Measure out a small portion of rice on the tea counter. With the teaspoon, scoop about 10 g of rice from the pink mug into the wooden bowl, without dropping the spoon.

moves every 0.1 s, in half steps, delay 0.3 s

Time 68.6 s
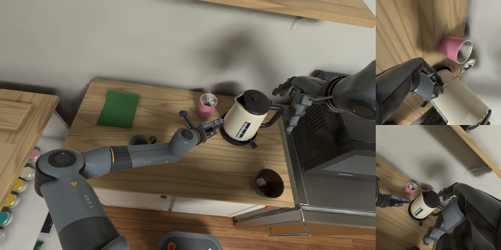C559 R574595321500600499507501600096t517487622i529606623m506607625r482607621e647585266 L551664349590491543506405468000t517461623i524448623m506449625r486457557e438615275

L494502397500516498500
L499502402500516498500
L508502409500516500500
L526504417500516500500
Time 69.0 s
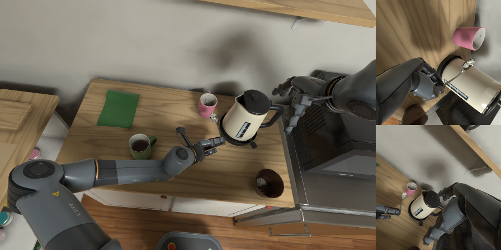C559 R573595321500600499507501600096t517487622i529606623m506607625r482607621e647585266 L549663324594491532502405468000t517461623i524448623m506449625r486457557e428613264

L542504426500518500500
L554504434500520500500
L561504437500520500500
L563504439500518500500
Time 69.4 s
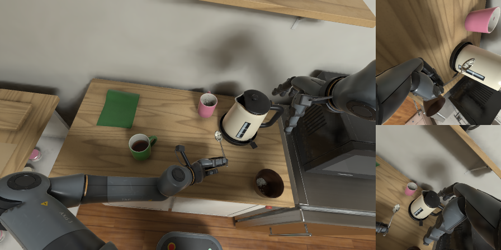C559 R573595321500600499507501600096t517487622i529606623m506607625r482607621e647585266 L552663307597491523499405468000t517461623i524448623m506449625r486457557e427613262

L566504440500518500500
L566504440500520502500
L566504440500520502500e559512550
L564504444500518500500t505472487m500513493
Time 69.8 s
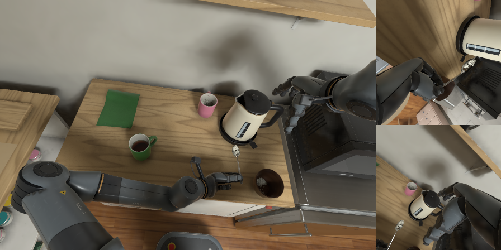C559 R574595321500600499507501600096t517487622i529606623m506607625r482607621e647585266 L566664291599490507493405469000t517461623i524448623m506449625r486457557e436617272

L562502445498518500500
L557496448491516504500
L548490454481514506500
L532480467465510507500
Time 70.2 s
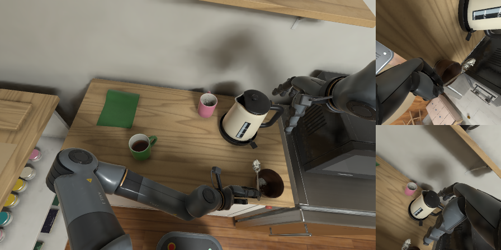C559 R574595321500600499507501600096t517487622i529606623m506607625r482607621e647585266 L580664279599490493489405471000t517461623i524448623m506449625r486457557e449621282

L519470482451504512500
L509464494440502514500
L505464505434502515500
L505466517432502518500
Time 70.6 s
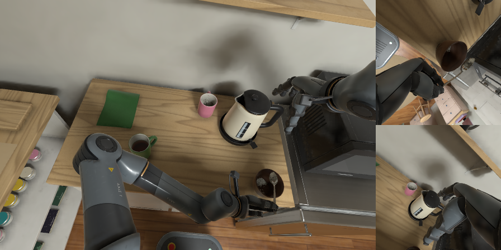C559 R574595321500600499507501600096t517487622i529606623m506607625r482607621e647585266 L589661270599492486491401492000t517461623i524448623m506449625r486457557e459610290

L507470525432500518500
L511476533430500516500
L510482539432500516500
L511484545434500517500e580456501
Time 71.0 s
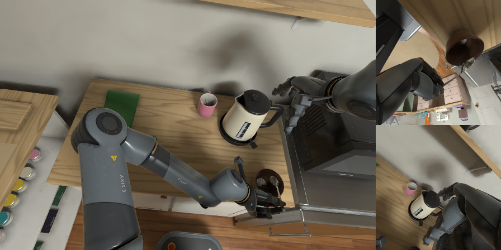C559 R573595321500600499507501600096t517487622i529606623m506607625r482607621e647585266 L590653273599498487503409541000t517461623i524448623m506449625r486457557e467584291

L511486547434502517500e578484505
L512490549436502515500e567514511
L512492549440500514500e558540517
L510496541449500512500e548544515
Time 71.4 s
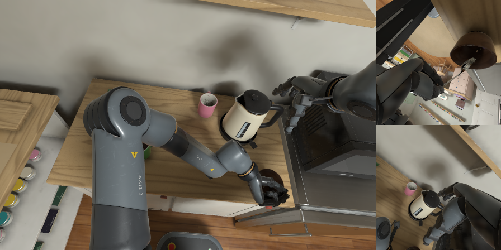C559 R574595321500600499507501600096t517487622i529606623m506607625r482607621e647585266 L593649282599504487513443581000t517461623i524448623m506449625r486457557e482573291

L507498527461500508500e537544513
L504492507484500501500
L498480490505500497500
L489462474529498492500
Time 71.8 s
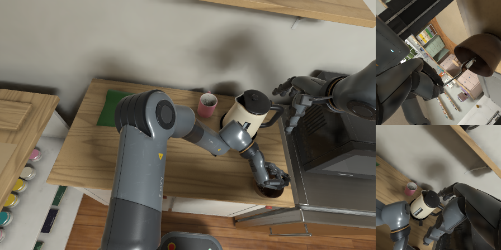C559 R574595322500600499507501600096t517487622i529606623m506607625r482607621e647585266 L595647292598509484517483597000t517461623i524448623m506449625r486457557e491579293

L482450461545496489500e459444478
L467454468547494491500
L453464487539492492500
L436478517527488495500
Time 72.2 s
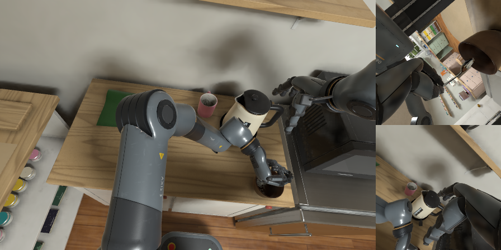C559 R574595322500600499507501600096t517487622i529606623m506607625r482607621e647585266 L594641290599507485516473595000t517461623i524448623m506449625r486457557e484570290

L423492542518484498500
L417498553510482500500e423520483
L414500558506482501500e415540484
L412502560506480501500e419548481
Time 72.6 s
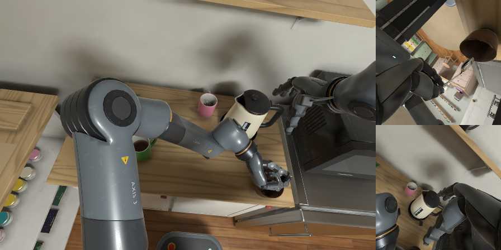C559 R574595321500600499507501600096t517487622i529606623m506607625r482607621e647585266 L583634291600505495507448585000t517461623i524448623m506449625r486457557e467563282

L412502562506480501500e432542477
L414502560506482499500e447538478
L416502561506480499500e461526479
L423504564504480501500e471526485
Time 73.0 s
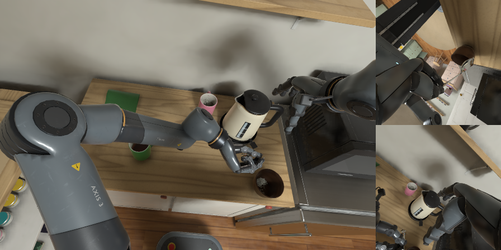C559 R574595322500600499507501600096t517487622i529606623m506607625r482607621e647585266 L566634303600505509496444583000t517461623i524448623m506449625r486457557e451569277

L432502567504480501500e481530496
L453502572504480499500e500522512
L477504580502480500500
L501504586500480500500
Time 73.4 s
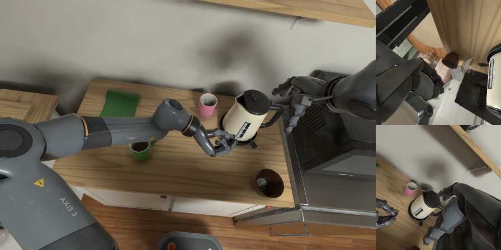C559 R573595321500600499507501600096t517487622i529606623m506607625r482607621e647585266 L546634320597504525482440578000t517461623i524448623m506449625r486457557e436576268

L516504591500480500500
L524504591498480498500e559520562
L524504591498480498500e565522562
L523504587500480500500e562528557
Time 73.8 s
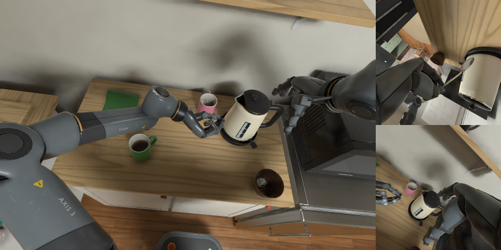C559 R573595321500600499507501600096t517487622i529606623m506607625r482607621e647585266 L541635337593503538472439574000t517461623i524448623m506449625r486457557e438578271

L521504577500482500500e561528551
L518502558498486498500
L513500536500490500500
L507500515500494500500
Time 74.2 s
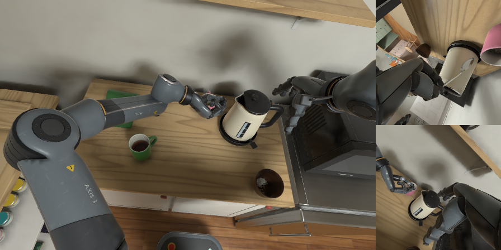C559 R574595321500600499507501600096t517487622i529606623m506607625r482607621e647585266 L546636361586503552460441570000t517461623i524448623m506449625r486457557e450582282

L500500502
hold
hold
hold
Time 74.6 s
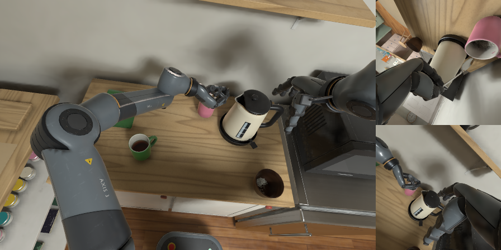C559 R574595322500600499507501600096t517487622i529606623m506607625r482607621e647585266 L549636368583504556456442568000t517461623i524448623m506449625r486457557e453583285

L501502496
hold
hold
Lt503472487m500512493
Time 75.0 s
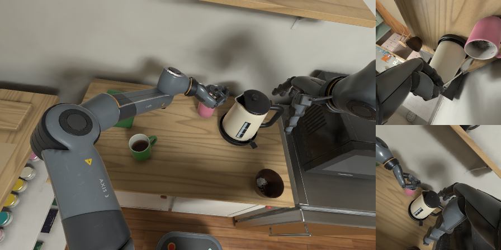C559 R574595321500600499507501600096t517487622i529606623m506607625r482607621e647585266 L548636369582503556456441568000t517461623i524448623m506449625r486457557e453583285

hold
hold
hold
hold
hold
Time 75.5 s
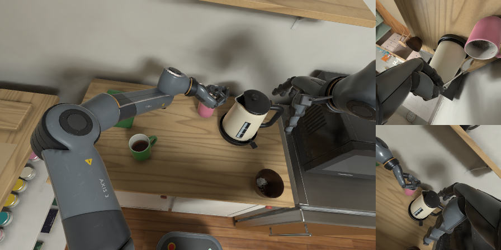C559 R574595321500600499507501600096t517487622i529606623m506607625r482607621e647585266 L549636368582503556456441568000t516461623i524448623m506449625r486457557e453583285

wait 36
Lt505472487
hold
hold
hold
hold
hold
hold
hold
hold
hold
hold
hold
hold
hold
hold
hold
hold
hold
hold
hold
hold
hold
hold
hold
hold
hold
hold
hold
hold
hold
hold
hold
hold
hold
hold
hold
L499510496
L500522498
L500536500498498500500
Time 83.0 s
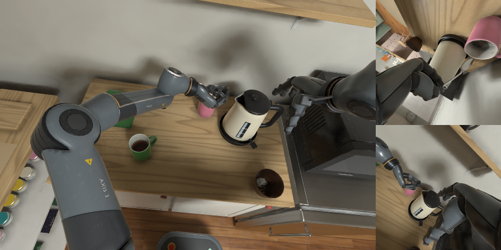C559 R574595321500600499507501600096t517487622i529606623m506607625r482607621e647585266 L549636368582503556456441568000t517461623i524448623m506449625r486457557e453583285

L502544502496498501500
L502550502496498503500
L500552502498496502500
L500552502e535536522
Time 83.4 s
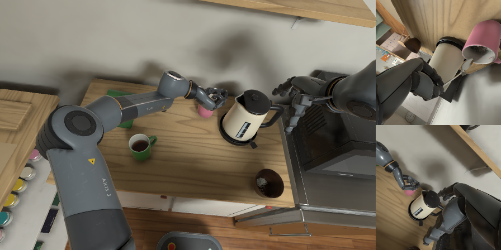C559 R573595321500600499507501600096t517487622i529606623m506607625r482607621e647585266 L549641369582504557456442568000t517461623i524448623m506449625r486457557e453586286

L500546502500496500500e537536523
L502538500500496502500e530536518
L502532498503494504500
L501528496505494503500
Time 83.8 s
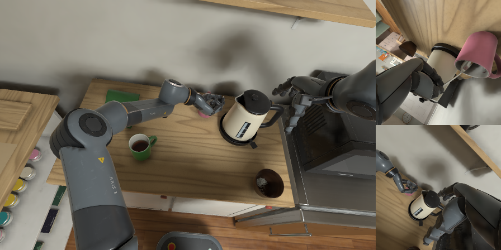C559 R574595321500600499507501600096t517487622i529606623m506607625r482607621e647585266 L549654371581506559455443568000t517461623i524448623m506449625r486457557e457592288

L499526496507494505500
L499522496510494508500
L501518496515496513500
L503514493522498516500
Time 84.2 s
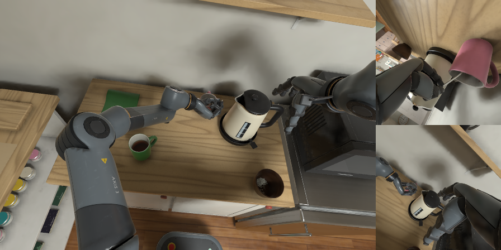C559 R574595321500600499507501600096t517487622i529606623m506607625r482607621e647585266 L549660371578506562454439564000t517461623i524449623m506449625r486457557e456596289

L502510491524500518500
L502506487526504517500
L501502485528508519500
L502504481528510519500
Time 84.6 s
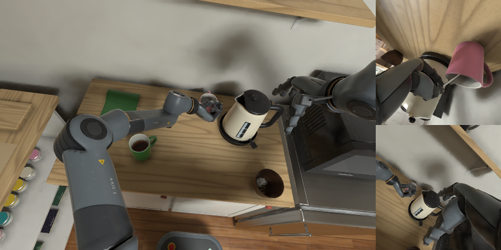C559 R574595321500600499507501600096t517487622i529606623m506607625r482607621e647585266 L550663371577505564460425554000t517461623i524448623m506449625r486457557e455597288

L504504479531510520500
L506508476533510520500
L504508479534510520500
L502512479534508520500
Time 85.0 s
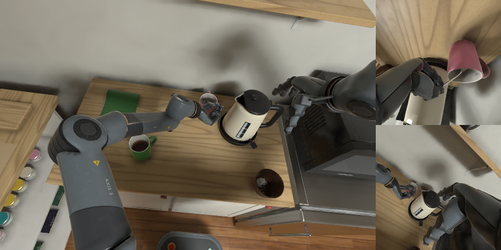C559 R574595321500600499507501600096t517487622i529606623m506607625r482607621e647585266 L551663368580503559475410537000t517461623i524448623m506449625r486457557e452596287

L500514482534508518500
L499514484534508518500
L497516486534508518500
L498514488534506518500
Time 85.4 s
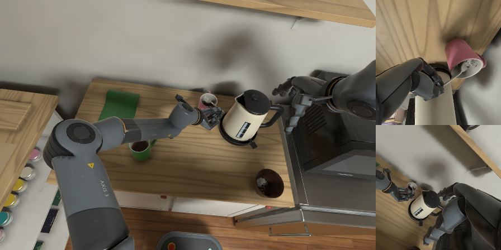C559 R574595321500600499507501600096t517487622i529606623m506607625r482607621e647585266 L551665364584500555489402516000t517461623i524448623m506449625r486457557e450598285

L498514490534506516500
L498512492531504514500
L498510492529504513500
L500506492522502510500
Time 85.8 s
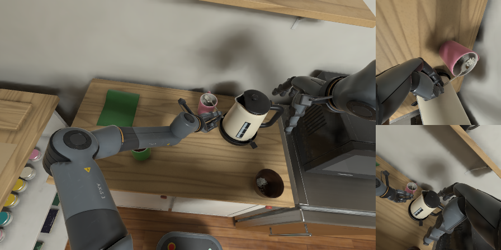C559 R574595321500600499507501600096t517487622i529606623m506607625r482607621e647585266 L551668362587497549504401487000t517461623i524448623m506449625r486457557e447606283

L499504494516500507500
L499502496509500504500t503472487
hold
hold
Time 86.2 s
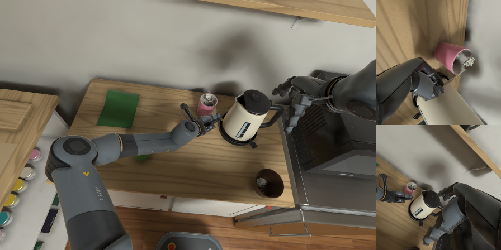C559 R573595321500600499507501600096t517487622i529606623m506607625r482607621e647585266 L551669361588496547511405470000t517461623i524448623m506449625r486457557e446611282

hold
hold
hold
hold
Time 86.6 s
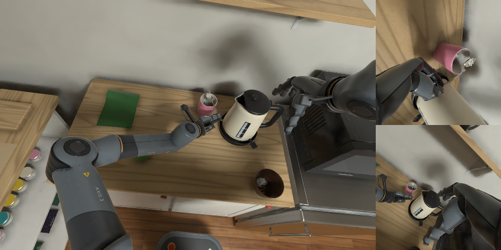C559 R574595321500600499507501600096t517487622i529606623m506607625r482607621e647585266 L551669361588496547512406469000t516461623i524448623m506449625r486457557e446611282

hold
hold
L502494489502502500500
L504486479504502497500
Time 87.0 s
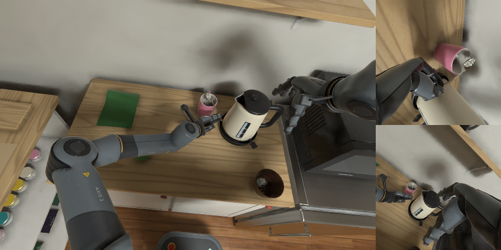C559 R574595321500600499507501600096t517487622i529606623m506607625r482607621e647585266 L551669361588496547512406469000t516461623i524448623m506449625r486457557e446611282

L505480462504502497500e495510495
L503478444502504498500
L499484425502508498500
L494490409502512498500
